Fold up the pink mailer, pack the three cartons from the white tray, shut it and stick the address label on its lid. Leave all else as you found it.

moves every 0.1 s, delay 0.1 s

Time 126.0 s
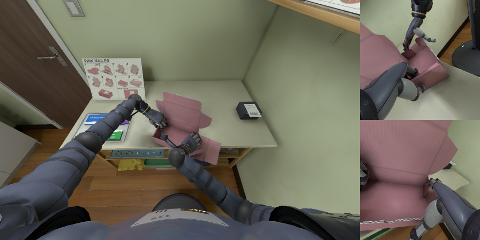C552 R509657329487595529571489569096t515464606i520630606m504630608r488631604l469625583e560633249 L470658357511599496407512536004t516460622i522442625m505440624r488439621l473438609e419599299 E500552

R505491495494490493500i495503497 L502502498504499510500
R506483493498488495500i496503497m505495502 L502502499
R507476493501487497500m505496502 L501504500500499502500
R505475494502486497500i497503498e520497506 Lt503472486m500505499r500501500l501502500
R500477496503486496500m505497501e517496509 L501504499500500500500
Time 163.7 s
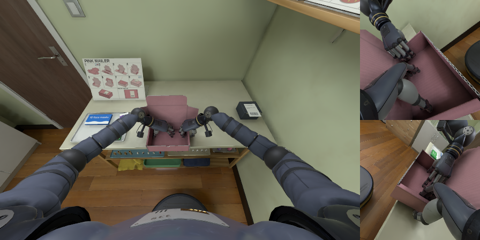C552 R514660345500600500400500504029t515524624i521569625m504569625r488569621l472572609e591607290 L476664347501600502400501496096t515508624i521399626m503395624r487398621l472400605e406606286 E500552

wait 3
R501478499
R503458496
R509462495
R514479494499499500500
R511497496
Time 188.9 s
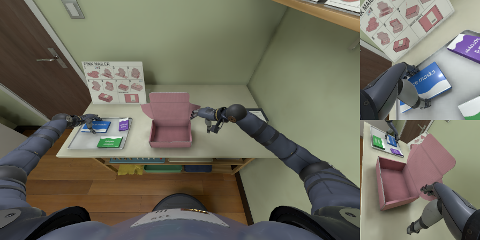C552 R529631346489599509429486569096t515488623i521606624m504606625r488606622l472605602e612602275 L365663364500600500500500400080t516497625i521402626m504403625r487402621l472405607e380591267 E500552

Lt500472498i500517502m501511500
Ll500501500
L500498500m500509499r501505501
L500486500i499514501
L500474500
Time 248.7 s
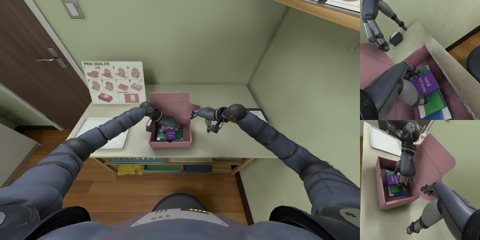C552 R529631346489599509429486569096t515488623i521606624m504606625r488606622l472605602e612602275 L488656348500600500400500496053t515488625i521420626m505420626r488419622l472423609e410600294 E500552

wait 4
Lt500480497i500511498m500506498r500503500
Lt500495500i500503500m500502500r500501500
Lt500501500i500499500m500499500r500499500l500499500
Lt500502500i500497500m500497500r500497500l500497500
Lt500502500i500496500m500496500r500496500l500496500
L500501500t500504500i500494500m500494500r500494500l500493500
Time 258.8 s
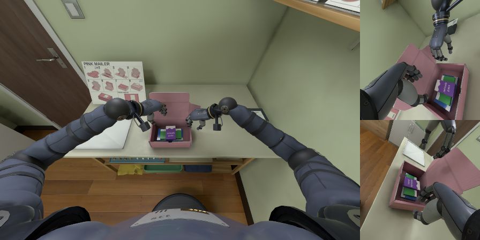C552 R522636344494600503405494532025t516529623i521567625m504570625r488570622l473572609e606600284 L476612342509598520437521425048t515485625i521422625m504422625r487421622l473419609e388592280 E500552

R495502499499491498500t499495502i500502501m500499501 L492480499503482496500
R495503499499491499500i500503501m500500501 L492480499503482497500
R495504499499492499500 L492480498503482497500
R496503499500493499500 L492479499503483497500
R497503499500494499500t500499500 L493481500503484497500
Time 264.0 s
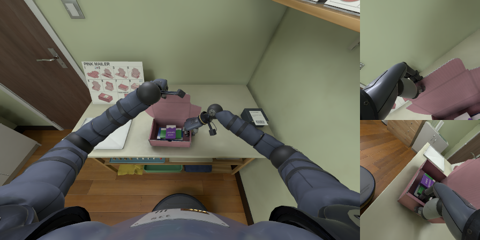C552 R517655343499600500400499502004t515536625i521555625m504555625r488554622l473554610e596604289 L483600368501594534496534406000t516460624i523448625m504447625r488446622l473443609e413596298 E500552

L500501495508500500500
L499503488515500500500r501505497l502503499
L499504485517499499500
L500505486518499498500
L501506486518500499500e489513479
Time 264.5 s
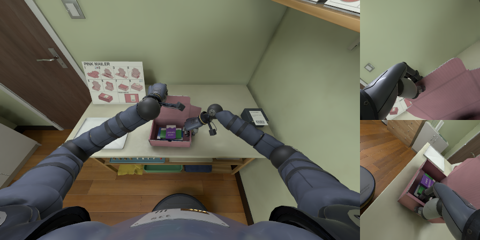C552 R517655343499600500400499502004t515536625i521555625m504555625r488555622l473554610e596604289 L483601364502585553496553415000t516460624i523448625m504447625r488446621l473443609e410601293 E500552

L501507486517500499500e490512480
Rt501530487m500496499l502496498 L501508487518499499500t503473488m500506497r500504498l501503499e493514479
L501509489518499499500
L501510491518500499500
L501511493517500499500
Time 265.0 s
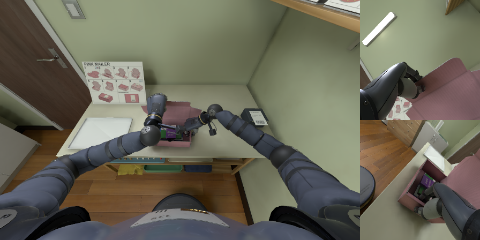C552 R517655343499600500400499502004t515536625i521555625m504555625r488554622l473554609e596605289 L483603357503563578497578438000t516460624i523448625m504447625r487445622l473441610e405608282 E500552

L501513494517499499500
L501515495517499499500
L501516496517499499500
L502518497517499499500e505508493
L502520500515500499500t503475489i497515493r501506497
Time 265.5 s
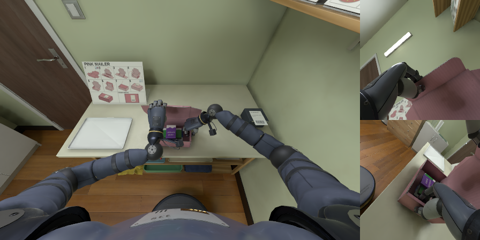C552 R517655343499600500400499502004t515536625i521555625m504555625r488554622l473553609e596605289 L483606354504534594498594466000t516459624i523447625m504446625r487445622l473442609e404614273 E500552

L502521502512500499500
Rm500496498l502498499 L501518504509500499500
L501516505506500499500t503481492i498512495m501506497r501504498
L501516504t501493498i500504499m500502499r500501500l500499500
L501517502500499500500t500501500i501499500m500499500r500499500l499498501
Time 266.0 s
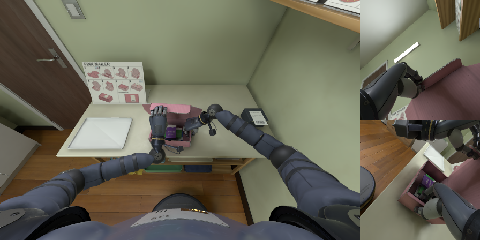C552 R517655343499600500400499503004t515536625i521555625m504555625r488554622l473553609e596605289 L483612354505514599499599486000t515459624i521447625m504446625r488446621l474445609e407616272 E500552

L501517501500499500500t500502500i501498500m500498500r500497500l499496501
L501518501t500503500i500498500m500497500r500496500l500495500
Rt500529487l501499499 L500518502t500504499i500498499m500498499r500495500l500495500
L500518503t500511500i500490499m500491499r500490500l500492500
L500516505497500501500t500514500i500485498m501486498r500487500l499487500
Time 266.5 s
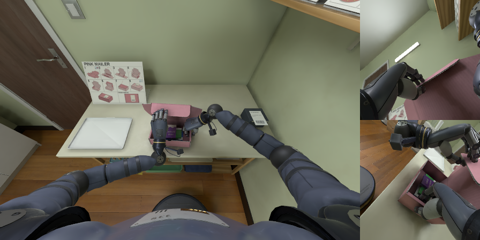C552 R517655343499600500400499503004t515536625i521555625m504555625r488554622l473553609e596605289 L483620354504513599500599487011t515464624i522438626m503438626r488440621l473438609e409618271 E500552

L500515505495500501500i499488498m501489498l500491500
L500512505494500500500t500506500i498494498m501495498r500495500l500494500
L500510505494500500500t500503500r500499500
L500508505i499502499m501503499
L499505503497499500500i500504500m500505499r500502500
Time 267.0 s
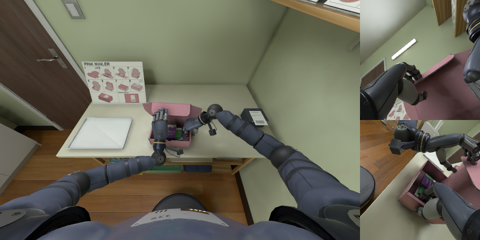C552 R517655343499600500400499503004t515536625i521555625m504555625r488554622l473554609e596605289 L483624355505519598499598481041t515477624i520422624m504421625r487426622l473427609e410618271 E500552

Li500505500m500507499
Li500505501m500509500r500503500
L499499500i500506501m500509500
R500504500l500499500 L499494498m500510499r500501500
L499492497i501505500m500508499
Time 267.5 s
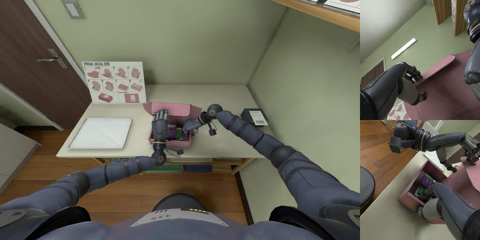C552 R517655343499600500400499503004t515536625i521555625m504555625r488554622l473554609e595605289 L483623355505520598499598480036t515478624i520427625m504426625r488429622l473427609e410618270 E500552

L499491497t500503500i501501500m500504499r500496500l500496500
L499491498498500501500i501499500m500501499
L499490500i500498500
L500489502497500500500i500498500m500499500e496496504
L500489502t500502500i500496500m500497500r500498500l500498500e496496504
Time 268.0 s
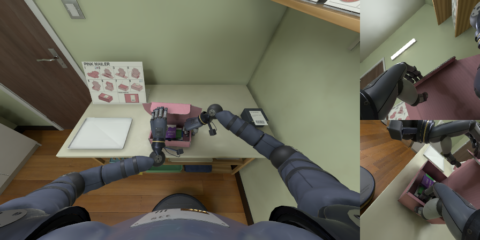C552 R517655343499600500400499503004t515536625i521555625m504555625r488554622l473554609e596605289 L483617353504522597498598478038t515480624i521427625m504428624r487425622l473423609e407617269 E500552

L499488496497500500500e495497500
L499487488t500502500m500497500
L498486472
L498487461
L498491473
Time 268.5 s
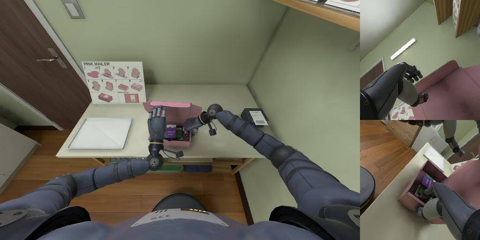C552 R517655343499600500400499503004t515536625i521555626m504555625r488554622l473554609e596604289 L483610344505526597499597474044t515482624i521424625m504424625r487423622l473421609e403616267 E500552

L499497492
hold
hold
hold
hold
L500501501
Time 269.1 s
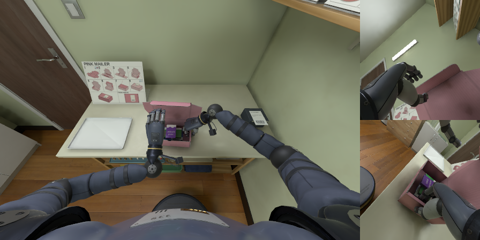C552 R517655343499600500400499503004t515536625i521555626m504555625r488554622l473554609e596605289 L482609340504526597499597475044t515483624i521424625m504424625r487423622l473421609e402616264 E500552

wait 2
L500501500
Rt499528488l501498499
hold
Le502503495
Le507511482
Le511516471
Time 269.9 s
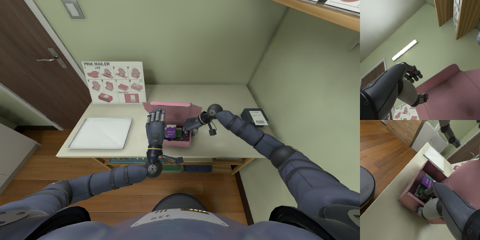C552 R517655343499600500400499503004t515536625i521555625m504555625r488554622l473553609e596605289 L482609340505525597499597475044t515483624i521424625m504424625r487423622l473421609e402617263 E500552

Le514517467
Le517516467
Le520516467
Le522514467
Le525512468
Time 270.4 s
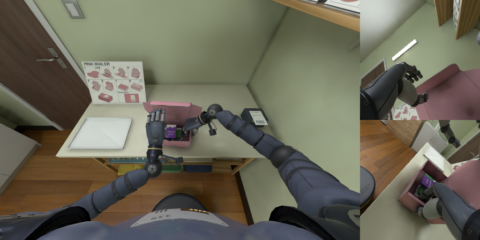C552 R517654343499600500400499503004t515536625i521555625m504555625r488554622l473553609e596604289 L482609340504526597499597474044t515483624i521424625m504424625r487423622l473421609e410626246 E500552

Le526510470
hold
Le507502493
hold
hold
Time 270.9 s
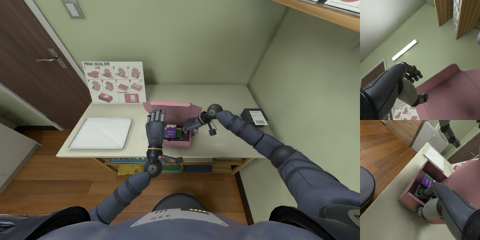C552 R517655343499600500400499503004t515536625i521555625m504555625r488554622l473553609e596605289 L482609339504526597499597474044t515483624i521424625m504424625r487423622l473421609e420630234 E500552

L497500501498500499500
R500504500500498500500 L485501499491503497500
R500504500500495500500 L472500496484507495500e473488484
R500504500500494500500i499484493r501494497 L466499494480509493500e459481488
R500504500500494499500t498522492i499487495m501497499r501496498l500499500 L465499494480509492500e449473498
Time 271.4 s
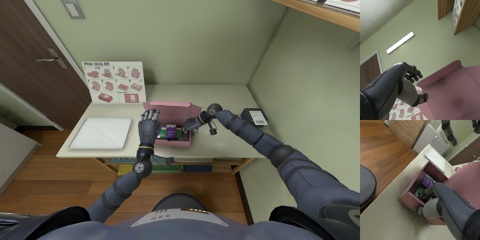C552 R517655343499600500400499498004t515536625i521556626m504555625r488553621l473553608e595604290 L474610338513541590502591459044t515483624i521424625m504424625r487423622l473421609e414628229 E500552

R500504500500496499500t499507498i499495499m500499500r500499500l500501500 L467499495480509492500
R500504499500498500500t499499500i499500500m500501500r500502501 L468500496479509493500
Rt499498500i500502500m500502500r500503500l500503500 L470501499480508493500
R500501499t499497500i500503500m500504500r500505500l499504500 L472502503480507492500
R500481500500503500500t500496499i500504499m500505500r500505500l499505500 L474503510480506491500
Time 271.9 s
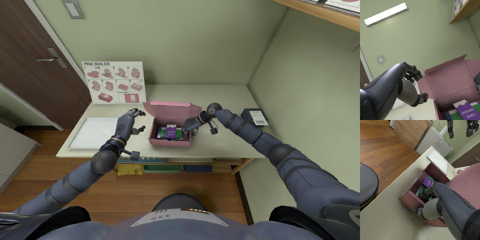C552 R517655343499600500400499494009t515534625i522558626m504557625r488555621l473554608e595604290 L458611335534567566503569428044t515483624i521424625m504424625r487423622l473421609e384606232 E500552

R502460500499507500500t500489499i500511499m500512500r500512500l499513501 L476504516480505490500
R507457502497512501500t500488499i500513499m500513500l500517501 L479504525479502489500
R512465505495516503500r500510500 L482505533479500488500
R518476508492520504500t500497500r499507500l500507500 L484506540480499488500
R521482509490523505500 L486507542480499488500
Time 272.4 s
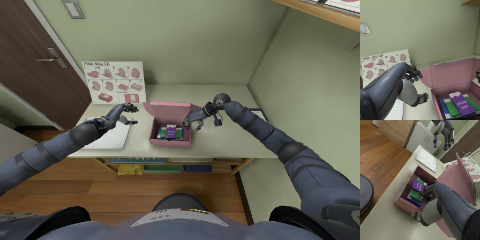C552 R520637344496600495401497515035t515521624i521572625m504572625r488570621l472573609e600600290 L447613347552578535510535407044t515483624i521424625m504424625r487423622l473421609e370582247 E500552

R522485510489524506500l500501500e517493491 L487507542480498487500
R522485510489524506500 L489506539482498488500
R523485510489525506500 L494503524489499492500
R521486509489525506500 L499500507496500497500
R519487509490524507500 L501499499
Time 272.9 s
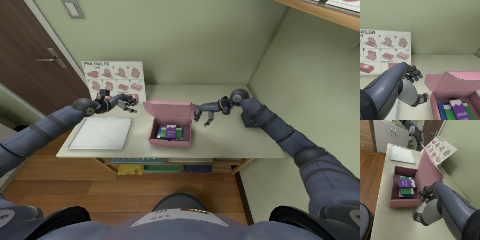C552 R532629349479596480419495559036t515521624i521572625m504572625r487573621l472574609e609596284 L442617364566574514515505401044t515483624i521424625m504424625r487423622l473421609e373579263 E500552

R516487510492524507500t500496500i500504500m500504500r500504500l500505500
R512488512493525508500
R508490513494525509500l500503500
R505491513495525510500
R501491512496526510500
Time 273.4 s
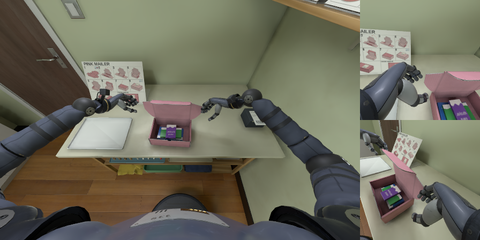C552 R538622355455587482456495589043t515518624i521576625m504576625r487577621l472579609e615595278 L442616364566574514515505401044t515483624i521424625m504424625r487423622l473421609e373580264 E500552

R498492513498526510500
R495493514499526511500
R494493514499526511500
R494493513499524510500
R496495508499515506500
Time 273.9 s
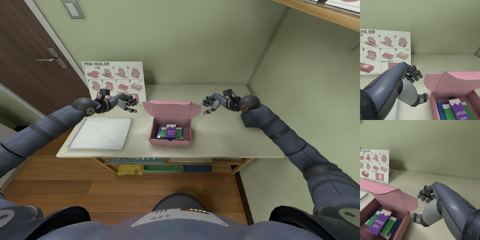C552 R535617364435576506504495600044t515518624i521576625m504576625r487577621l472579609e614601274 L442616364566574514515505401044t515483624i521424625m504424625r487423622l473421609e373580264 E500552

hold
hold
hold
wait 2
R500501500
L500499499
